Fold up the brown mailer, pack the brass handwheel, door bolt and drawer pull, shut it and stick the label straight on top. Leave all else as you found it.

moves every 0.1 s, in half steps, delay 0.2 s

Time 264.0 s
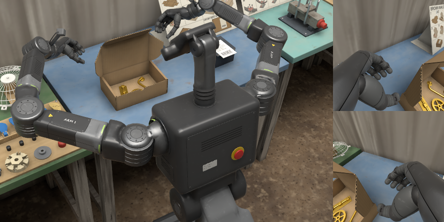C544 R501759627452572450424494565044t515518624i521576625m504576625r488577621l473579609e604739586 L424759584567573515515506401044t515483624i521424626m504424626r488424622l473421609e403733474

hold
hold
R489498484502500501500 L518498499501500502500
R478500471 L538498504502500501500
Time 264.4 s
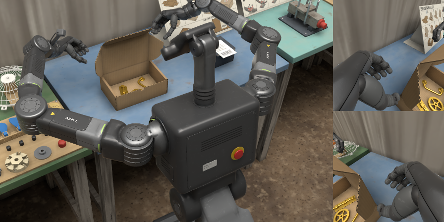C544 R499759626454571447420493560044t515518624i521576625m504576625r488577621l473579609e599741587 L426759586569571511508508401044t515483624i521424626m504424626r488424622l473421609e404736479

R471498462502498501500 L549496505502500501500
R473496462502498501500 L548496501502498501500e499488498
R481500460499498498500e500492500 L546498496500498500500
R489502461495500497500 L543502490495498497500
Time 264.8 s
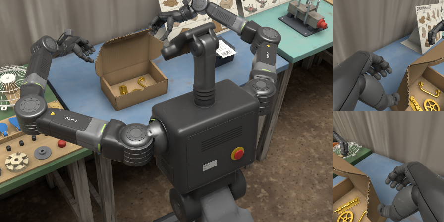C544 R494759621454572448420491559044t515518624i521576625m504576625r488577621l473579609e599741587 L433759587568572512508509401044t515483624i521424626m504424626r488424622l473421609e404735479

R492500465498500501500 L537502490498500499500
R492500469505500503500 L531500492505502503500
R492500469508498506500 L531500492509502504500
R494500471511496509500 L530502490514504505500
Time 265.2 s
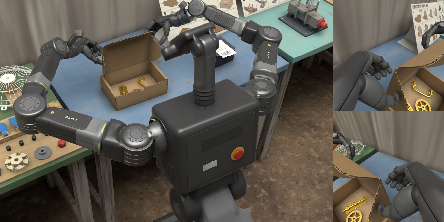C544 R491760613454572448419491559044t514518624i521576625m504576625r488577621l473579609e601740587 L442760585568572512509509401044t514483624i521424626m504424626r488424622l473421609e404733477

R498504469514492513500t502499501 L529504486519508507500t503500501
R502506468516490514500 L525504485519508509500
R502504479511494509500 L516504489514506505500
Lt503500500
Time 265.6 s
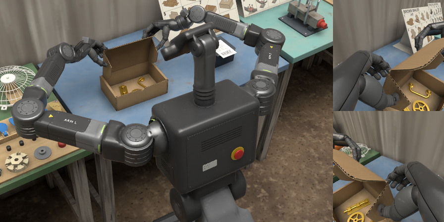C544 R490761607451573453418479553044t514517625i521576625m504576625r488577621l473579609e604743586 L447761583565574518503521402044t514483625i521424626m504424626r488424622l473421609e402735474

Rt503500500
Rt503501500
L503498497
hold
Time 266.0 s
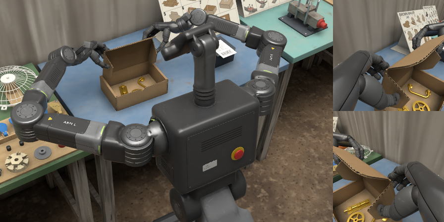C544 R490761606450573454418477552045t515516625i521576625m504576625r488577621l473579609e605743586 L448761583566573519502523403044t515483625i521424626m504424626r488424622l473421609e402737473

hold
hold
R503502489507496504500t502501499 L508502492507502504500
R507506481513492509500 L512506484515506508500
R511508478516492512500 L516508481517508508500t502500499i499500499
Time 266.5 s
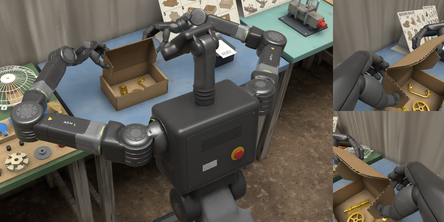C544 R490762606450573454418477552044t515517625i521576625m504576625r488577621l473579609e606744586 L448761582565573519502524403044t515483625i521424626m504424626r488424622l473421609e402737472

R511508478516490512500 L518508481517508508500
R510514475520488513500i500499500 L519512478522510511500
R513518472525486516500e522526488 L520518474527512515500t502499500
R514522469528486517500t500501501e523528487 L519522472528514517500t501499500i500499500r500501500l500502500
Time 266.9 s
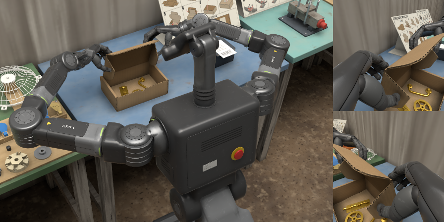C544 R492764602447574459417464542045t516517624i521577625m504576625r488577621l473579609e609749584 L451763579562574525494536407045t516484624i520423625m504424626r488424622l473421609e401742468

R515524471529486517500 L518524474528514519500t500494500i501502500m500502499r500505500l500506500
R515528473531490516500 L516526475530510519500t499492500i501503500e501534473
R514528475532496518500t499503500i500498500 L512526476532504518500
R515528479530500519500 L510528476530500519500i500504500m500502500r500502500
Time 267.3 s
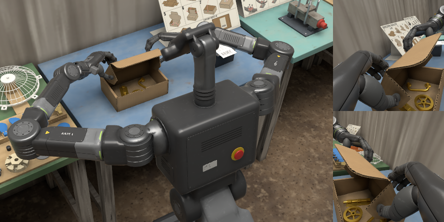C544 R494768598443575468418449527046t516516625i521577625m504576625r488577621l473579609e614753581 L454768574556576533482550416046t516484624i520423625m504424625r488425622l473424609e401747464

R516528483528500517500 L507528479528500517500t501495499l500501500
R515528488527500515500 L503526482527500515500t501497500r500502500l500502500
R512524492525498514500t500500499i500500499m500503500r500503500l499503500 L500520484525500514500t501498500i500503500r500501500l500501500
R508514498520496505500t500493500i500506500m500509500r500509500l499509500 L486492479515500508500t499500500i500501500r500499500
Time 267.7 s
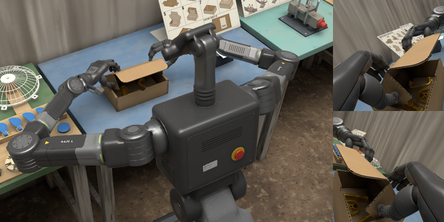C544 R497773594434573484425435513046t515516625i521578626m504576625r488577621l473579609e620760576 L456774570547574549473565429041t515480624i521422625m504427625r488429622l473427609e401754457

R503504503515492494500t500485500i500513500m500514500r500514500l500509500 L470462481t499501500i500499500m500499500l500498500
R500496506511490489500t500486500i500514500m500512500r500512500l501507499 L463442510497504505500t500503500i500497500m500496500r500496500l500496500
R500496506511488487500i500511499l501504499 L469440546490506509500t500509500i500491500m500490500r500488500l500488500e490458553
R502500506511490489500t500498500i500506499l500505498 L480444570489506511500t500509500m500490500r500488500l500487500e492452583
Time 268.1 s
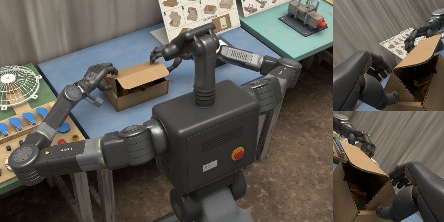C544 R498777594432573493427431500061t515509625i521586626m503585625r488586621l472588609e621764574 L452772567542570558469571437040t515480624i521423625m504427625r488429622l473428609e402759450

R505500503513492488500 L488448578489506513500t500507500i500496500r500491500
R506500498516492489500i500499500 L500462583489506513500
R505498496516492489500i500496501 L512474588489506513500
R505502496516492489500i501494501l499503499e494480508 L524496589489506513500
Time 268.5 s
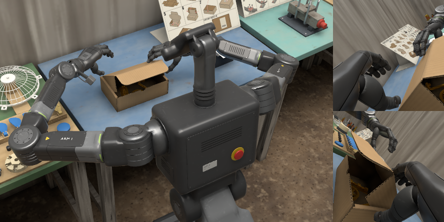C544 R499777595439579494422439490078t515502625i521599624m503592625r487592621l473591608e619762576 L447762580539577550460563434059t515489624i521415625m504416625r488417622l473414609e402751466

R506502498518492489500i501493501 L534512586489506513500
R506504498518492489500i501492501 L542530578491506513500m500500501
R505504496518492489500i501491502 L548548568491506513500
R505504496518494489500i501491502 L548562553491504513500e539502568
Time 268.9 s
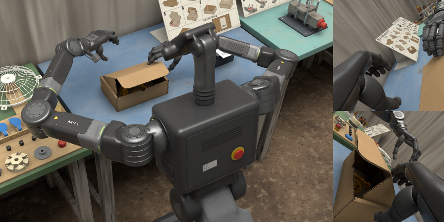C544 R500778596445584501418447478078t515502625i520598624m503592625r487592621l473592608e618758578 L451760598534584541451553431060t515491624i521415625m504416625r488416622l473413609e408746488

R505504496518494491500i501490501 L545568537491504513500e536504555
R505508496519494493500i501490501 L528544517494502508500
R505506496519496493500 L511516503
R505510495517496487500
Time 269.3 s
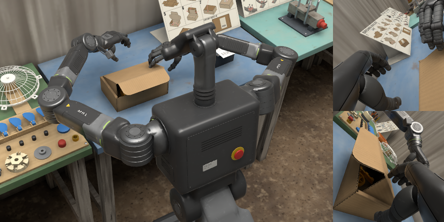C544 R501779596451587509416456468076t515502625i521594625m503592625r487592621l473593608e617756579 L461773610527590534444544430060t515491624i521415625m504416626r488416622l473413609e416746502

R505514495514494482500i500494500
R503516495510494483500
R501514498506496486500
R501508498504498493500
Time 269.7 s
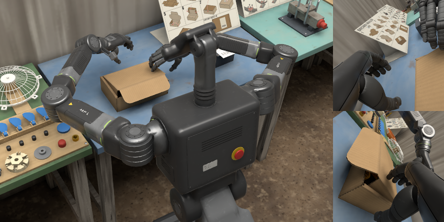C544 R502781595459589518414468460074t515502625i521590626m503592625r487592621l473593608e616754580 L462775610527591533443542429060t515491624i521415625m504416626r488416622l473413609e417746504

R501500498i500497500
R500484500498502507500
R497470505491504513500i500498501
R496468507482506509500i500500501
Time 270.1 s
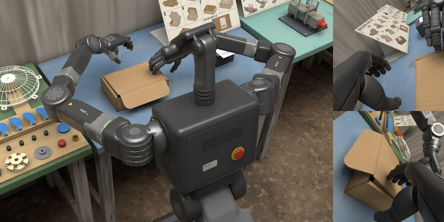C544 R503783595464591519413474458073t515502625i521589625m503592625r487592621l473593608e615753581 L462775610527591533443542429060t515491624i521415625m504416626r488416622l473413609e417747504

R494474508476504502500i500501500 L499498498
R493476506472504497500i500502500
R493474506474506497500t500497500i500506500m501503500r500503500l500503499
R491462496482516495500t500495500i500508500m501505500r500505500l499505498
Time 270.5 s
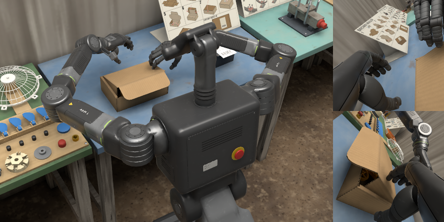C544 R502778597459591508413464466073t515502625i521588626m503592625r487592621l473593608e614754581 L462775611526591533443542429060t515491624i521415625m504416626r488416622l473413609e417747504

R490452486490528494500i500506499e502460506
R490446478495534495500m500502500l500502499
R491448475496534495500
R488452472495534495500
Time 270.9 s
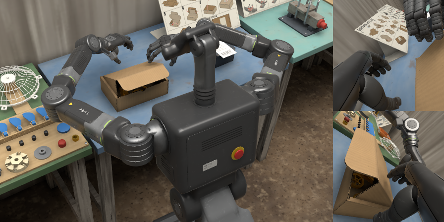C544 R500771596462593501409463480083t515497625i521596626m504596625r487597621l472597606e613750582 L462775611527591533443542429060t515491624i521415625m504416626r488416622l473413609e417747504

R487456468494534493500
R488462464494534493500
R488464462495534495500
R485468459495534495500
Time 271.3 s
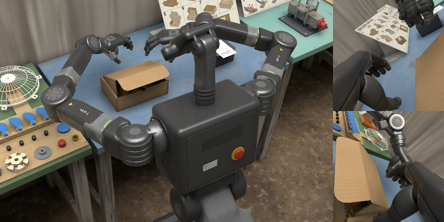C544 R498762591467594507406467504085t515497625i521597625m504596625r487597621l472598606e612741583 L462775611527591533443542429060t515491624i521415625m504416626r488416622l473413609e417747504

R482472457494534493500
R480480458494534493500e448464514
R476484457496534495500
R470488460496534495500
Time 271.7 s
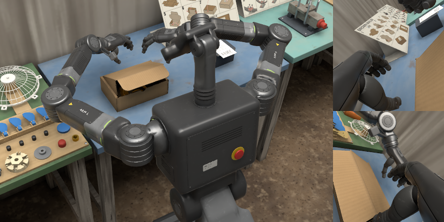C544 R495755582474596511409472532085t515497625i521597625m504596625r487597621l472598606e603733586 L462775611527591533443542429060t515491624i521415625m504416626r488416622l473413609e417747504

R465494464494534493500
R461500471494534493500
R454504477496534495500
R450508491496534495500
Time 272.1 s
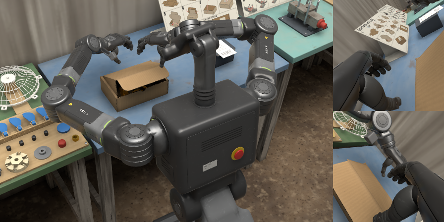C544 R489753576480597513418477552085t515497625i521597625m504596625r487597621l472598606e590728588 L462775610527591533443542429060t515491624i521415625m504416626r488416622l473413609e417747504

R452510501496532495500
R471506502497520497500
R491500498
hold
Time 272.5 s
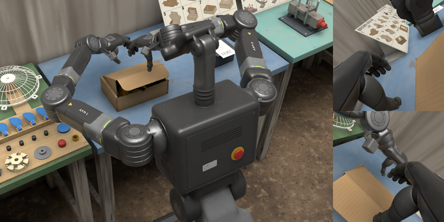C544 R479755574487598513432482571085t515497625i521597625m504596625r487597621l472598606e571724588 L462775610527591533443542429060t515491624i521415625m504416626r488416622l473413609e417747504

hold
hold
hold
R503516495e502504501 L503518495
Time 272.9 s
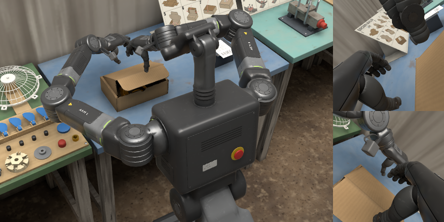C544 R478755574488598513434482573085t515497625i521597625m504596625r487597621l472598606e569723588 L462775610527591533443542429060t515491624i521415625m504416626r488416622l473413609e417747504

R506534490e501512502 L506536492
R506542486 L506546490
R506540486 L506542490
R506536490 L506528490
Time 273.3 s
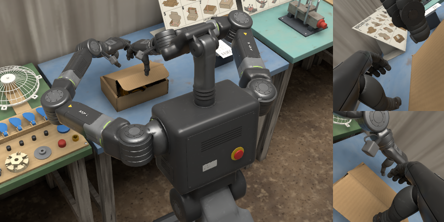C544 R479760573488598513434482573085t515497625i521597625m504596625r487597621l472598606e569724588 L463780610527591533443542429060t515491624i521415625m504416626r488416622l473413609e417749503

R503526497 L504510491
R502522499
R502522499
R502524499508500508500
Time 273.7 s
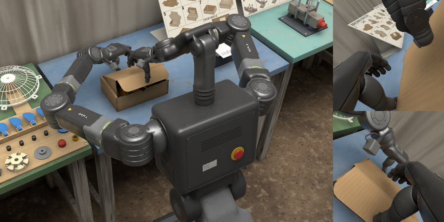C544 R479768572488598513434482573085t515497625i521597625m504596625r487597621l472598606e569729589 L463786608527591533443542429059t514490624i521415625m504416626r488416622l473413609e416752501

R502522499517500516500 Lt502502500
R502518501519500518500
R499514504516500514500e505514503
R496514507513500511500e502512501
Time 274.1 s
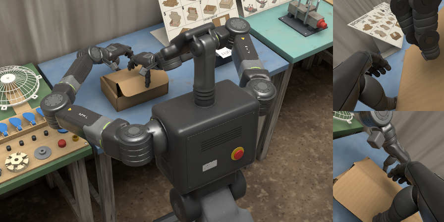C544 R479772572482596520435472571086t515495624i521597625m504596625r487597621l472598606e570733589 L463786608527591533443542429059t514490624i521415625m504416626r488416622l473413609e417752502

R495512512511500509500t499504500e504514501 Lt503502501
R492508515504500505500e504510501
R489504520498500499500t499506501 Lt503502500
R485496527491500490500t499507501
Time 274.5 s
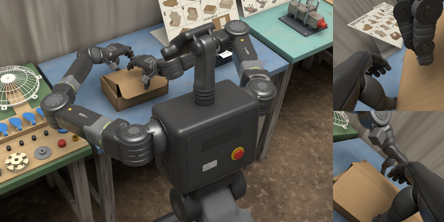C544 R478775574475593528438462568088t515493624i521597625m504596625r487597621l472598606e570735589 L463786608527591533443542429060t514490625i521415625m504416626r488416622l473413609e417752502

R483492529486502485500t499508501 Lt504502500
R483498528486500487500t499510501 L503500497
R484504523489500491500
R490502515t499509501 L503500497500500500500
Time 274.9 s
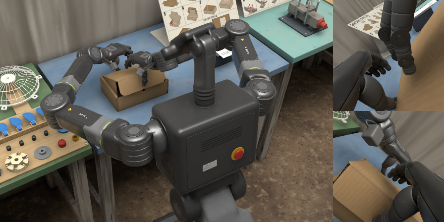C544 R475775579482596521436473572088t515494623i521597625m504596625r487597621l472598606e570734589 L463786608527591533443542430060t514490625i521415625m504416626r488416622l473413609e417752502

Lt505502500
Rt499508502
hold
R500498500498500501500 Lt505502499
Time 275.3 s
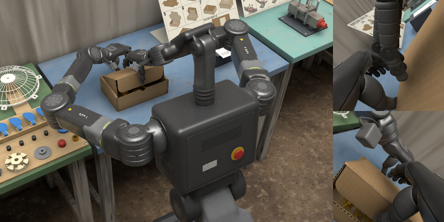C544 R474776581486597517435478573085t515496624i521597625m504596625r487597621l472598606e569734589 L463786608526591533443542430060t514491625i521415625m504416626r488416622l473413609e417752502

R500502500495498495500t500507501
R499508502489498491500
R499510502486498487500 Lt505504500
R500510500489498489500
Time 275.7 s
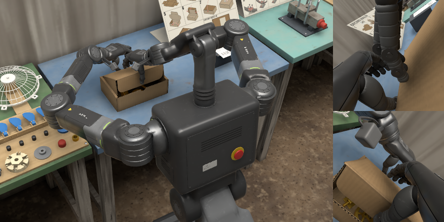C544 R474777581489599513434483573084t515498625i521597625m504596625r487597621l472598606e569734589 L463786608526591533442542430059t515490624i521415625m504416626r488416622l473413609e417752502

R501510498t500505501e496498499
R503512495
R503512495501500502500
R503514495t500505500 Lt505504501
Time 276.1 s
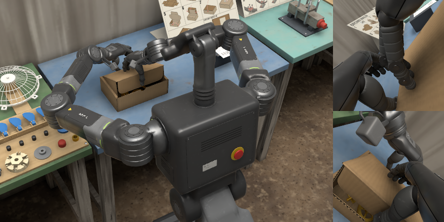C544 R474779581493599508433490573085t515498625i521597625m504597625r487597621l472598606e568734589 L463786608526591533442542430060t515490624i521415625m504416626r488416622l473413609e417752502

R503514495
R503512495497500497500t500501501i500501501m500502501r500503500l500502499
R505512495494500493500t500495500i500504501m500508501r500506500l499506497
R502512493491500490500t500494499i500504500m500509501r500506500l499506497 Lt506502500
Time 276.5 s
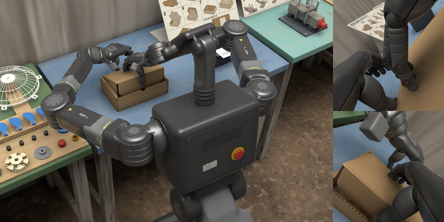C544 R474780581492599509433488573086t515497624i521599625m504599625r487597621l472598606e568735589 L463786608526591533442542430061t515492625i521415625m504416626r488416622l473413609e417753502

R502512493489500489500t499496499i501505498m500508500r500506500l500504498
R502508493489500491500t499497499r500504500 L501494498
R504506491492498492500t499498499i501503499 L490470501t505502500
Ri501501500m500499500 L475442501e496472499
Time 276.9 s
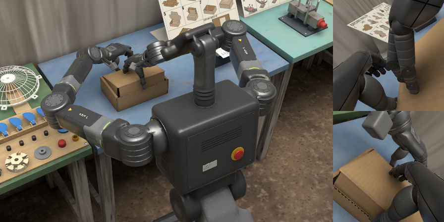C544 R475782579496600505433494574096t515489623i520605624m504609625r487605621l472604602e567735589 L463786608527591533442542430061t515492625i521415625m504416626r488416622l473413609e417753502

R503506489495500495500t500499500i501498501m501497501 L460428476t501500500e479464475
R501506489492500494500i501495502m501495501 L454438444t497498500e463470448
R502498491i501493502m501493501 L448450425t496498500e458480429
R505488488i501492502m501492501 L444456418e460484422
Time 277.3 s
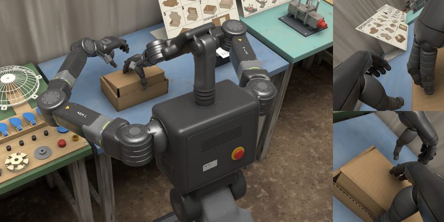C544 R475782579498600502433497574096t515487623i520608623m504613624r487607621l472604602e567735589 L456774603526591533443542430062t518493625i521415625m504416626r488416622l473413609e412746496

R524484466500498500500i501492502m501492501 L446466415e466490420
R544486442503498503500i501491503m500497501 L448474415e471496419
R554498433504500505500i500492503m499500500 L447480413t499499500e476500420
R553510438503500503500m499502500 L449484419e482500426
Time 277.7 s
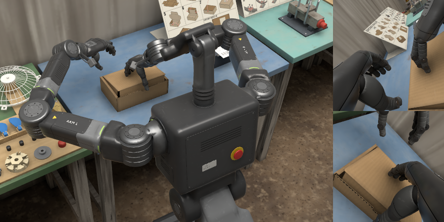C544 R478780574499600502432498574096t515487623i522601625m505605625r487607621l472604602e567734589 L445767588526591533443542429061t516491625i521415625m504416626r488416622l473413609e406744483

R535520459i499495501 L468492451
R514522484i500497500m500501500 L489496482
R505524496499500498500i500501499
R504520499i500505498
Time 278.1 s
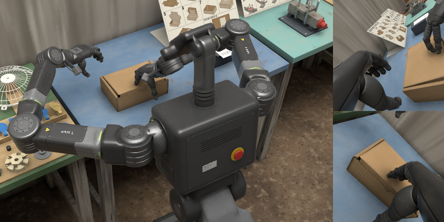C544 R486783563496600504432494574096t515487623i521595627m504606625r487607621l472604602e570735589 L436765575527591533443542430060t515491625i521415625m504416626r488416622l473413609e401744468

R503512497i500508498
Ri500509497
Ri500509497
Ri500508497
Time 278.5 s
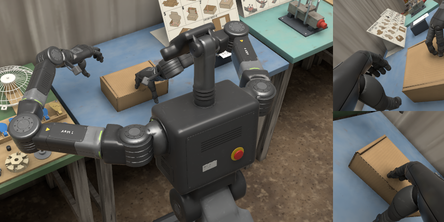C544 R486785563496600505432494573096t515487623i521599626m503608625r487607621l472604602e570736589 L436765575527591533443542430060t515491625i521415625m504416626r488416622l473413609e401744468

Ri500509496
Rm501498500
Ri500504498
Ri500502499m501498501
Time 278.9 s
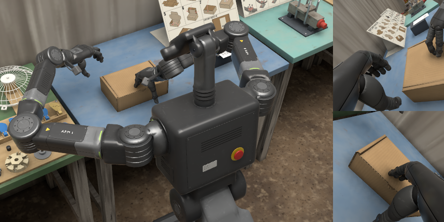C544 R486785563496600505432494573096t515487623i521604625m503607625r487607621l472604602e570736589 L436765575527591533443542429060t515491625i521415625m504416626r488416622l473413609e401744468

hold
Ri500503499 L504498501
Rm501497501
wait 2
R502480499e502484499 L519498507492508508500t500496500i500506500m500506500r500505500l500506500
